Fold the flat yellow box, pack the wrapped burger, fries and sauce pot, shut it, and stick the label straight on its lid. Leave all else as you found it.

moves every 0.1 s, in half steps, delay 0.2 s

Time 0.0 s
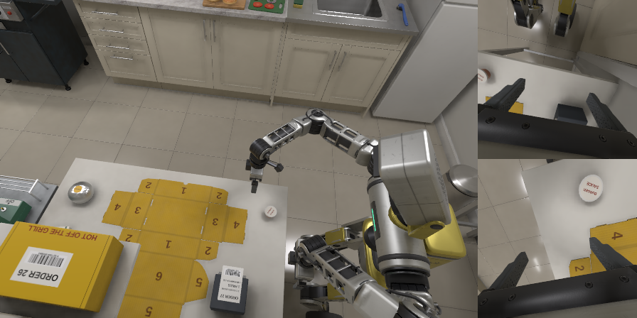C556 R528751396500600500486500401110e586704438 L558736304500600500486500401110e582634254

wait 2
R499500494498502501500
R499502485492506502500
R499502476487512502500
R498500470483516502500e504498504
R497498462479520504500e505492506
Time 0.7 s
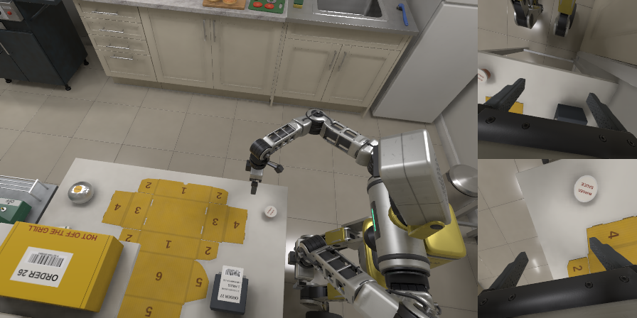C556 R528751393499600496483496402110e586705438 L558736304500600500486500401110e582634254

R497496453472526503500e504498504
R497494444467532501500e508500507
R497488436463536498500e508500507
R498482432459540494500e507504505
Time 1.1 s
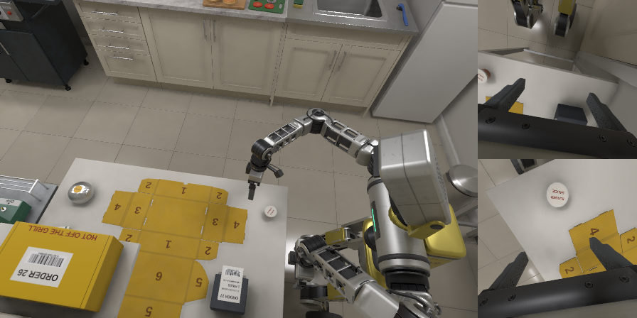C556 R527751384495598478466478409110e587705439 L558736304500600500486500401110e582634254

R498474428454546487500e507504505
R497464426449550483500e512500510
R497454426445552478500e512502510
R493446428439556472500e511504508
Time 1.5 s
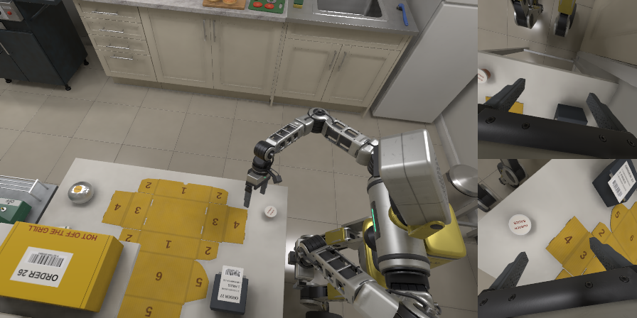C556 R526746368489586450437455436110e589705440 L558736304500600500486500401110e582634254

R489438434437558462500e511502508
R488430444433558455500e514502511
R484424454428558449500e514500511
R477420467425558443500e513504509
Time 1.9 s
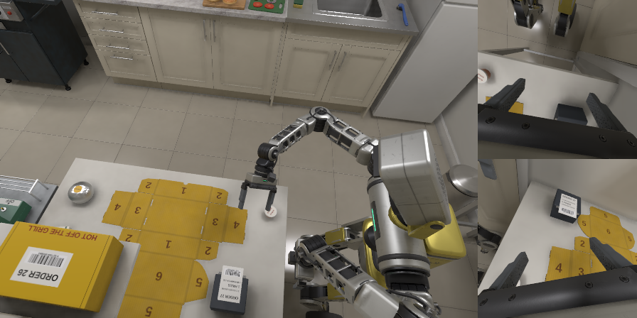C556 R524733353478560423410457493110e591705442 L558736304500600500486500401110e582634254

R470420484424556437500e513504509
R464424500420552433500e513502509
R460428513415552428500e513502509
R458432528413550423500
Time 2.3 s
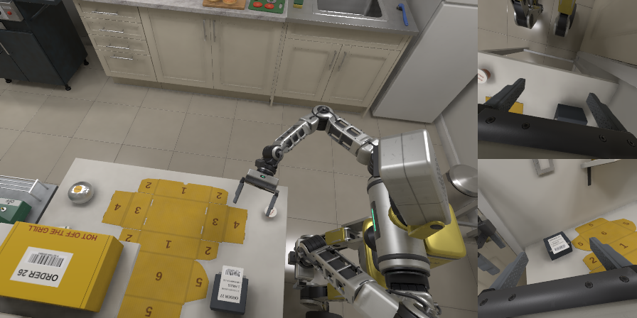C556 R519716347459524412411512544110e594705444 L558736304500600500486500401110e582634254

R456438542407546421500
R453448554405546420500
R457468562405544420500
R462492568407544421500e511488508
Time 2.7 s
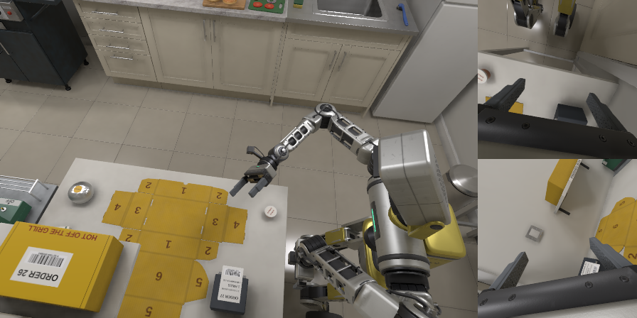C556 R509701355433497426458584534110e597704446 L558736304500600500486500401110e582634254

R469516573411544424500e511484508
R478532573417546427500e511486508
R490548570421548432500e507488505
R503560565428548435500e506488504
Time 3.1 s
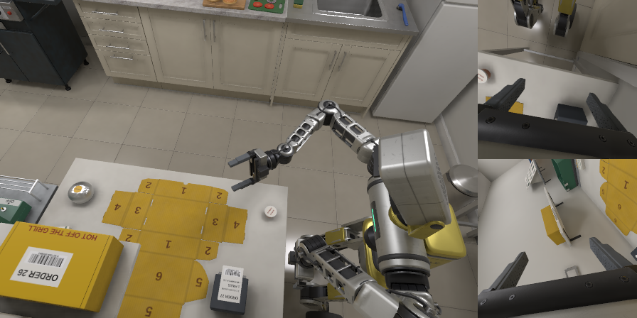C556 R502701370410501456516594470110e599701448 L558736304500600500486500401110e582634254

R517568561435548441500e510492506
R528570556444548445500e510490506
R536568549450548449500e507486505
R541564542457546454500e507492505
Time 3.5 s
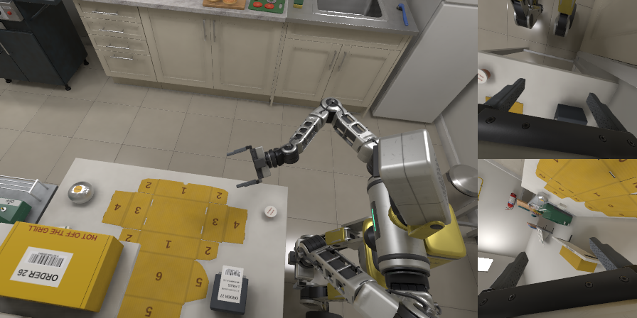C556 R504715384406529483530550419110e602699449 L558736304500600500486500401110e582634254

R545558536466542459500e504492503
R548550530473538464500e503492501
R546542524478534469500e504494503
R541534520483528475500e503494501
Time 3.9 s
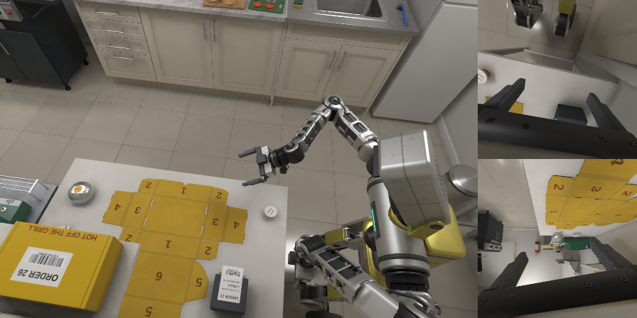C556 R514729393417556500510514401110e603697450 L558736304500600500486500401110e582634254

R535528516488524479500
R526520512490518485500
R517514507496512491500
R509506504498506496500
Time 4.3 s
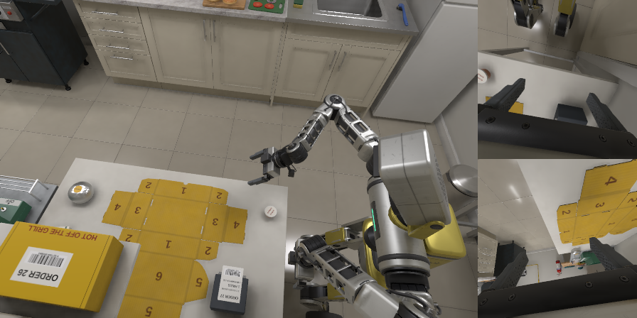C556 R522736397430571508490501401110e604696450 L558736304500600500486500401110e582634254

R503502501499500498500
R500500500
hold
hold
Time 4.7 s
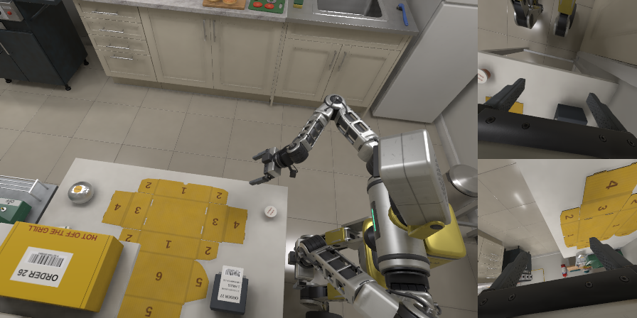C556 R524737398432573509486500401110e605696451 L558736304500600500486500401110e582634254

R499496498 L500496500
R500486500e497482499 L500486500e500486500
R500472500e500468500 L500474500e498470501
R500468500e500466500 L500468500e497466504
R500478500e499476498 L500478500e498474501
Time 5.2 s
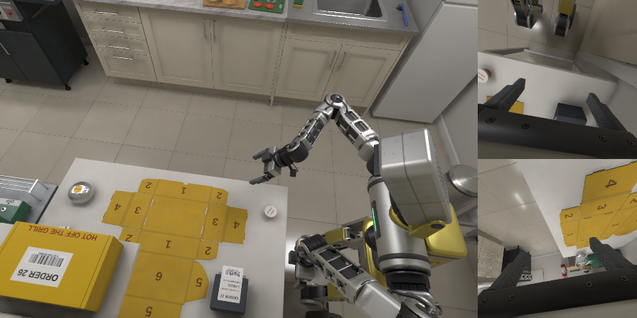C556 R524734398432573509486500401110e605695451 L558734304500600500486500401110e582633254

L500492500
hold
hold
hold
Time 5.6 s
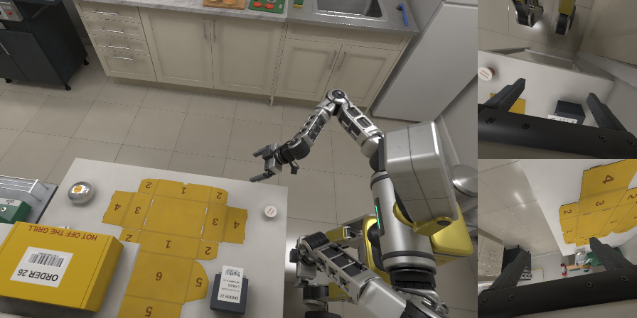C556 R524731398432573509487500401110e605690451 L558730304500600500486500401110e582628254

hold
B500500499
B500500495
B500500488
B500500480
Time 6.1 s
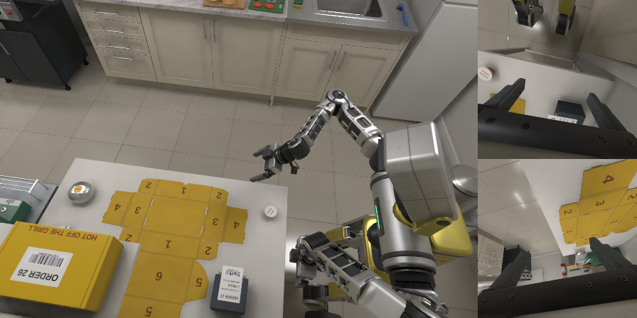C556 R524731398432573509486500401110e605690451 L558730304500600500486500401110e582628254

R501500502 B500500473
B500500466
B500500459
L499500503 B500500452
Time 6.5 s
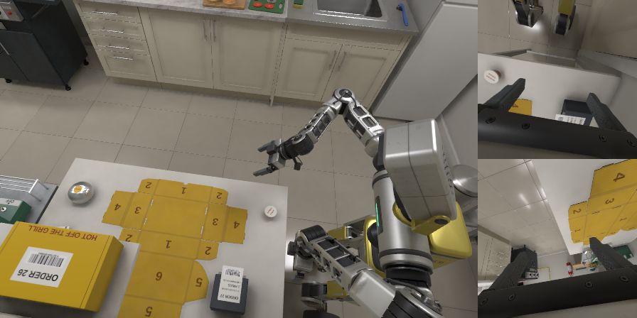C556 R530731406433573514479500402110e612690452 L557730309500600500479500402110e578628258

R501500502500502500500 B500500446
B500500441
B500500436
R502500499 B500500431
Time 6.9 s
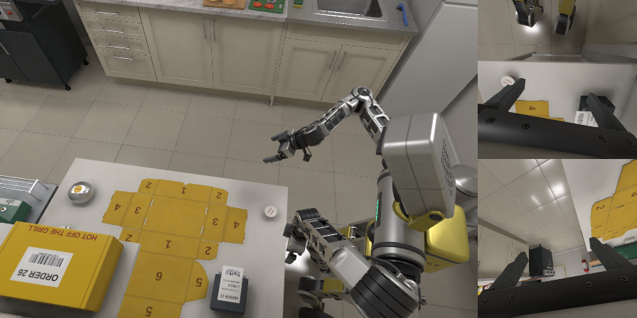C556 R543731422436573525464500407110e631690455 L555730323500600500464500407110e568628268

B500500427
B500500425
B500500422
B500500420
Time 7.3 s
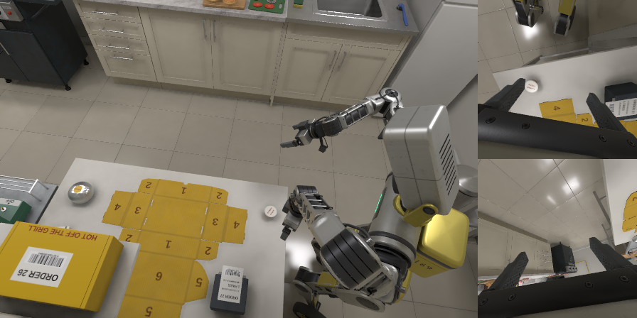C556 R567731441443573538444500417110e658690454 L556730342500600500445500417110e558628285

B500500419
B500500419
B500500419
B500500420
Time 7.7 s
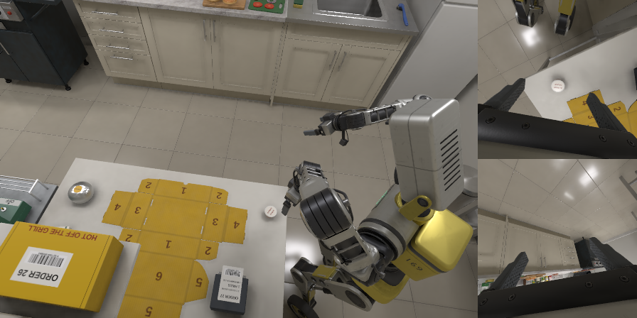C556 R598731456454573551426500433110e689690446 L563730362500600500426500433110e550628306

B500500422
B500500424
B500500427
B500500431
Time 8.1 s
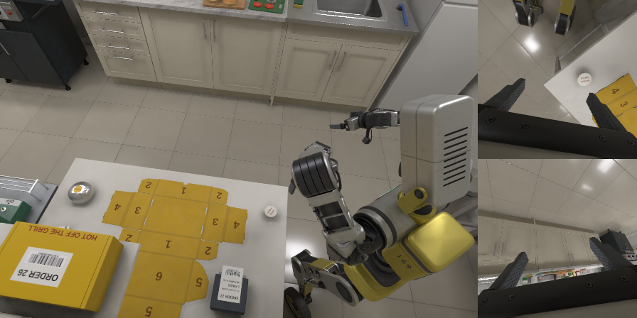C556 R631731462468573560411500453110e717690430 L574730380500600500412500453110e548628329

B500500435
B500500440
B500500446
B500500452
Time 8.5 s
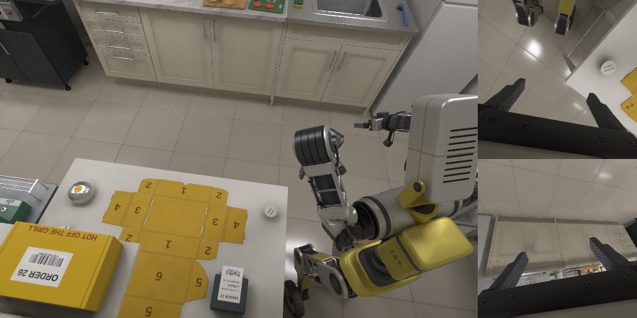C556 R660731461482573566404500473110e738690411 L587730393500600500404500473110e551628349

R498500501 B500500458
B500500465
B500500472
L499500498 B500500479
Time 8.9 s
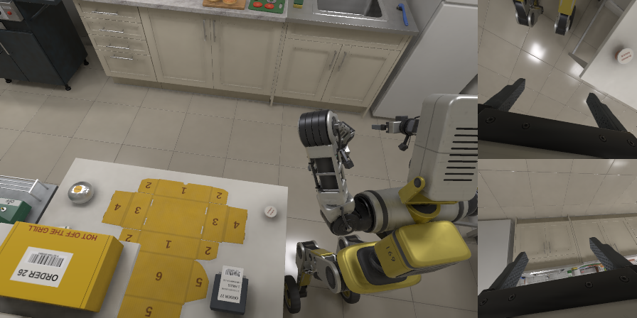C556 R679731457491573568401500487110e750690395 L597730400500600500401500487110e555628363

B500500486
R498500501 L497500499
hold
hold
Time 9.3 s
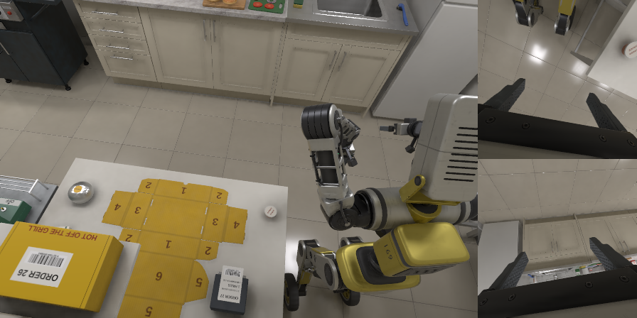C556 R686731455495573568400500493110e754690388 L601730402500600500400500493110e558628368

hold
R500500500500498500500
hold
hold
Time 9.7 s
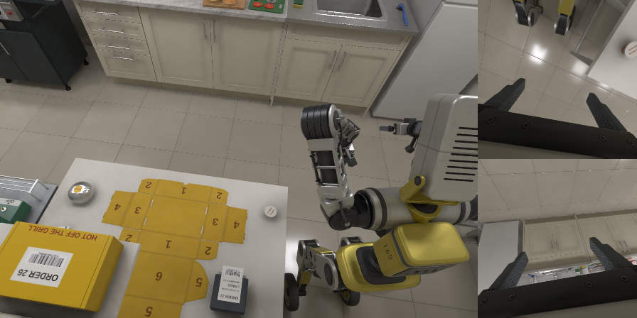C556 R686731455495573568400500493110e754690388 L601730402500600500400500492110e558628368

B502500500
B512500500
B528500500
B542500500
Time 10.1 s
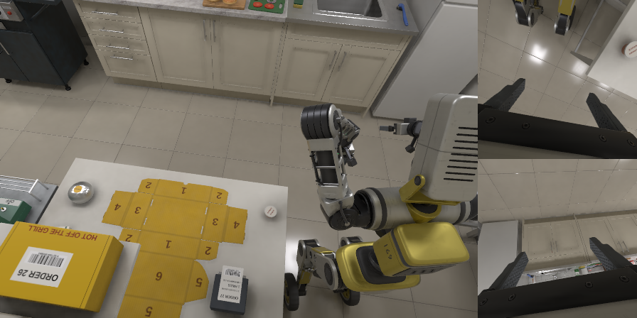C556 R686730456495573568400500492110e754690388 L601730402500600500400500492110e558628368

B551500500
B554500500
B551500500
B542500500
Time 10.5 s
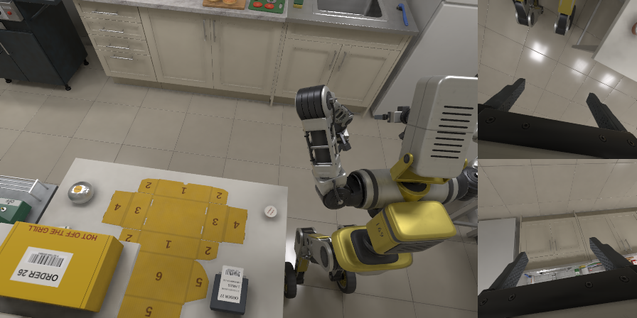C556 R684731475495573568400500492110e753690404 L599730422500600500400500492110e557628385

B529500500
B514500500
hold
B499500500
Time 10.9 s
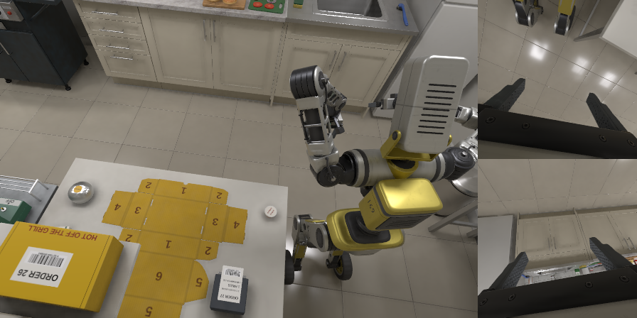C556 R683731491495573568400500492110e752690424 L598730438500600500400500492110e555628404

B501500500
B503500500
B504500500
B505500500
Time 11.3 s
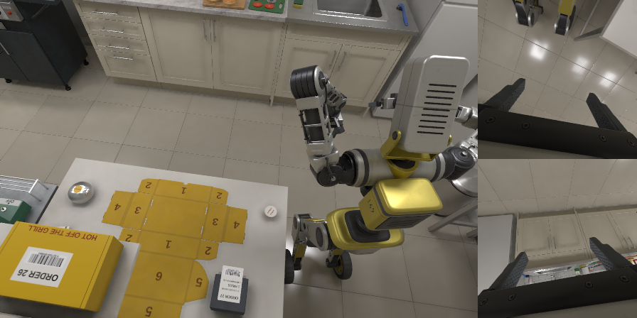C556 R683731492495573568400500492110e752690425 L598730439500600500400500492110e555628405

B506500500
B507500500
B507500500
B508500500
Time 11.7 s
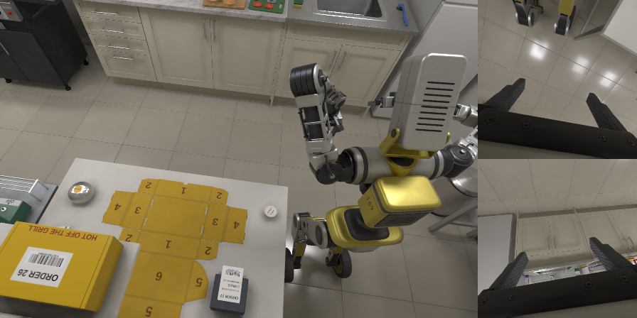C556 R683731494495573568400500492110e752690426 L598730441500600500400500492110e555628407

B508500500
B509500500
B509500500
B510500500
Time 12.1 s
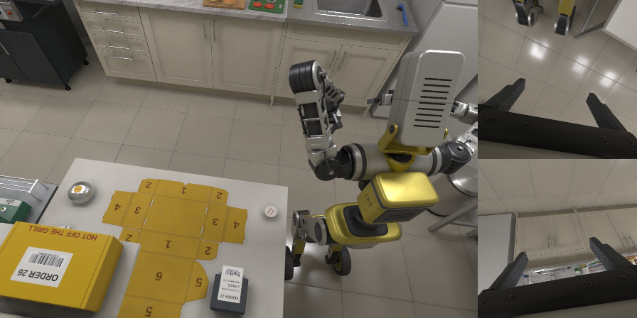C556 R683731498495573568400500492110e751690430 L598730445500600500400500492110e555628411

B510500500
B510500500
B510500500
B510500500
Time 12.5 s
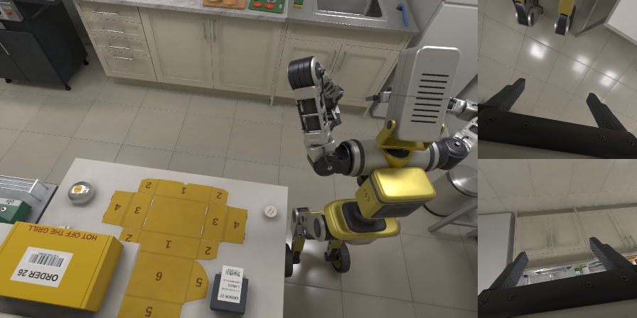C556 R682731502495573568400500492110e751690434 L597730449500600500400500492110e554628415

B511500500
B511500500
B510500500
B510500500
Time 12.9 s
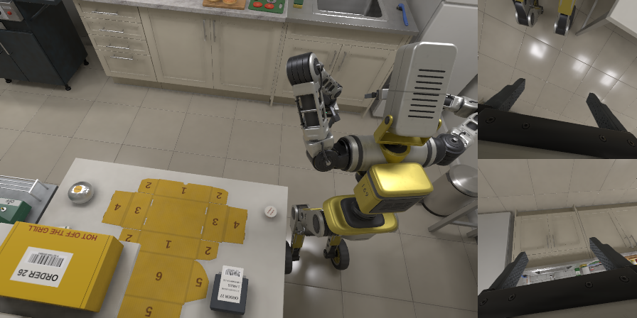C556 R682731507495573568400500492110e751690439 L597730454500600500400500492110e554628419

B510500500
B509500500
B509500500
B508500500
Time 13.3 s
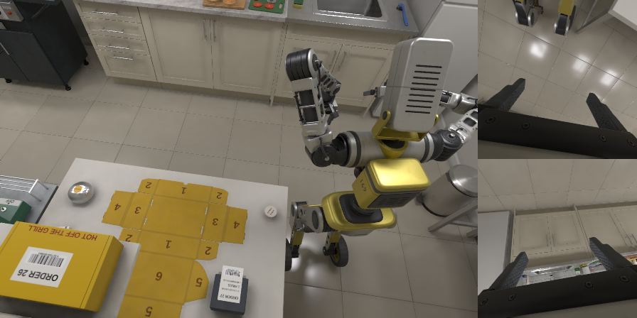C556 R682731511495573568400500492110e750690443 L597730458500600500400500492110e554628424

B508500500
B507500500
B506500500
B506500500
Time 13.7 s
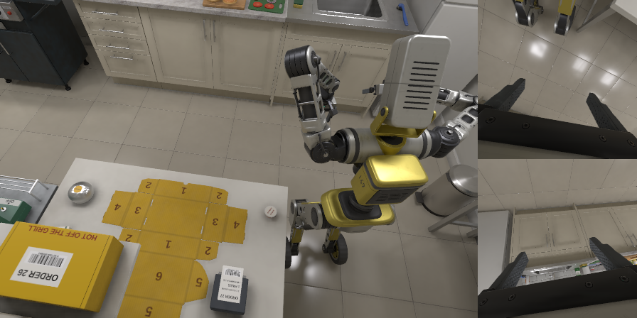C556 R681731515495573568400500492110e750690447 L596730461500600500400500492110e553628428

B505500500
B504500500
B503500500
B502500500
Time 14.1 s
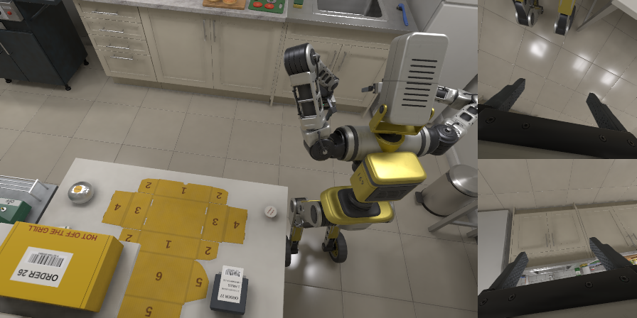C556 R681731518495573568400500492110e750690450 L596730464500600500400500492110e553628430

hold
hold
hold
hold
hold
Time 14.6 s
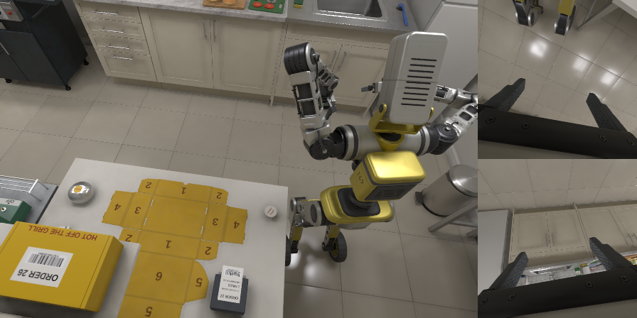C556 R681731518495573568400500492110e750690451 L596730465500600500400500492110e553628431

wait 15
B496500498
B486500491
B473500483
B461501475
R503498496 B451502469
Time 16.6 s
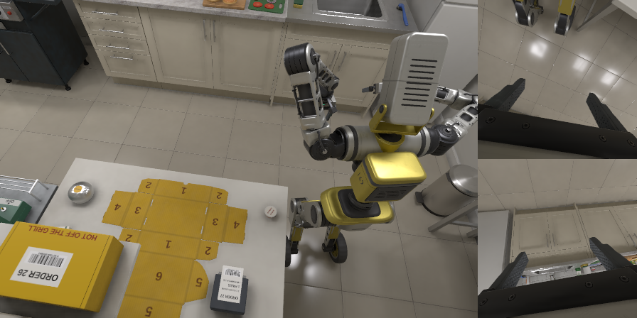C556 R682731516495573568400500493110e751690447 L597730463500600500400500493110e554628430

B443502465
B440502463
B440502463
L501500502 B443502464
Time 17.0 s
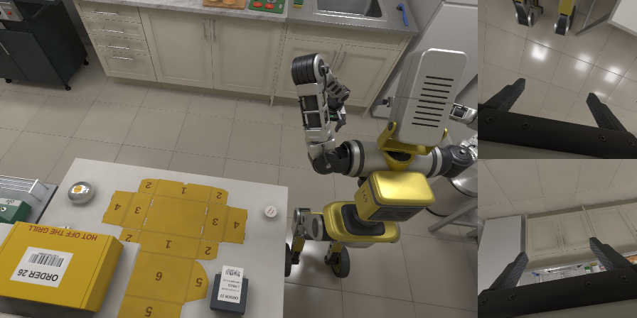C556 R695731490502573568400500502110e756690415 L605730445500600500400500503110e558628416

B449501468
B458501473
B469501480
L499502503 B482501488
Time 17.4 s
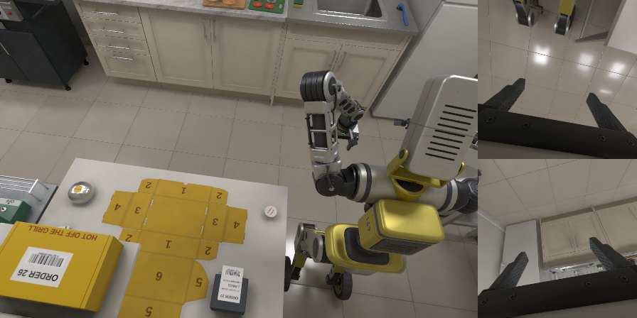C556 R706730457509573568401500513110e759690376 L612730423500600500401500514110e563628399

R497502504 B496500494
L499502503 B511500487
B527499471
R504502503 B539498454
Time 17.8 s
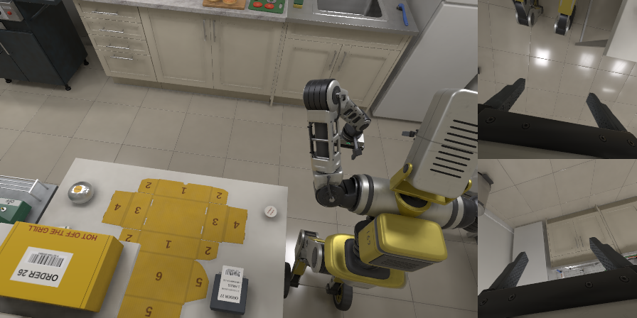C556 R709730444512573568402500518110e759690362 L614730414500600500402500518110e564628393

B547497443
L503500501 B549497440
R502500499 B546498444
B537499455
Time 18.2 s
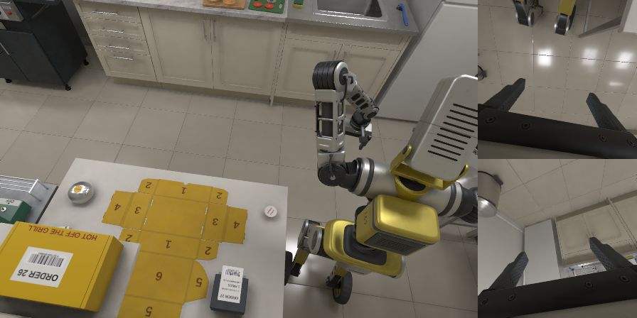C556 R724731449519573566404500528110e765690361 L625730429500600500404500528110e576628417

B523499471
R496498497 B509499489
R495498498 L496498497 B501500501
R496498500 B502500507
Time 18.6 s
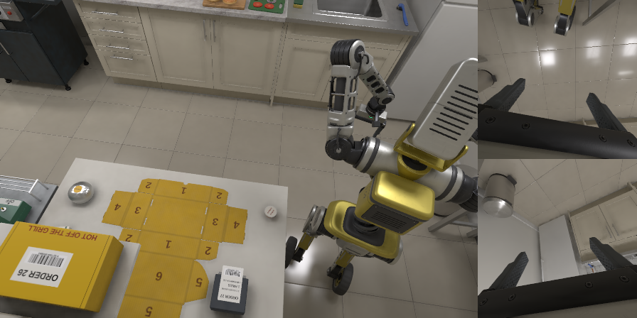C556 R747731451529573562410500543110e772690358 L647730448500600500410500543110e592628440

B506500511
B510500514
B514500517
B517500521
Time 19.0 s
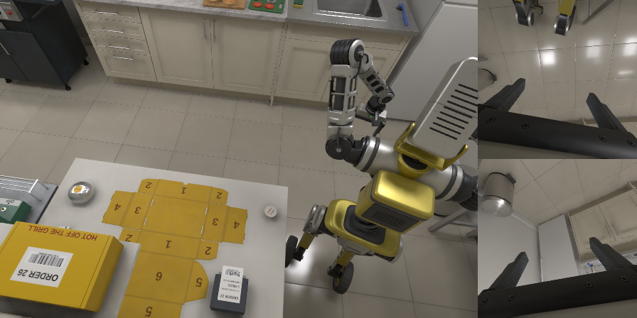C556 R746731454528573562409500542110e773690362 L646730449500600500409500542110e592628441

B519501525
B521501528
R498500501 L497500499 B524501532
B527501536
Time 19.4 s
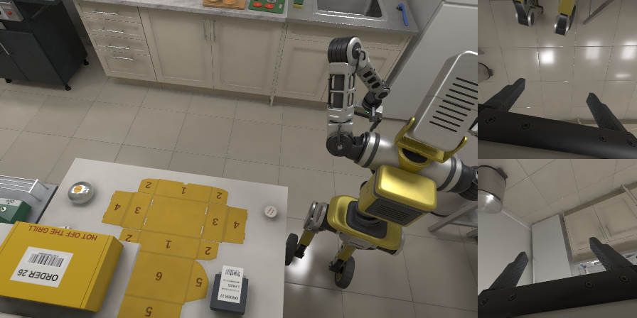C556 R743731467524573564407500536110e776690377 L643730455500600500407500536110e590628444

B529501539
B532501542
B534501546
B536501549
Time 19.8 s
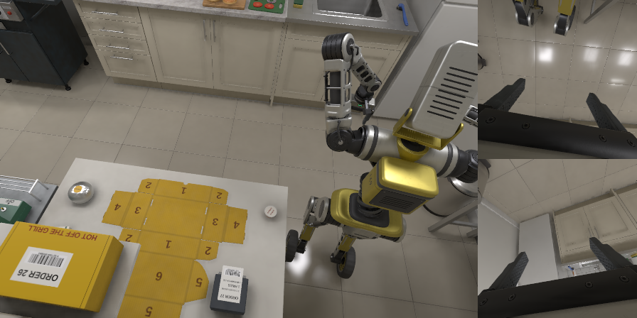C556 R735731488517573566403500525110e778690402 L637730466500600500403500526110e585628448

B539502552
R498500501 B541502555
B543503558
B545503561
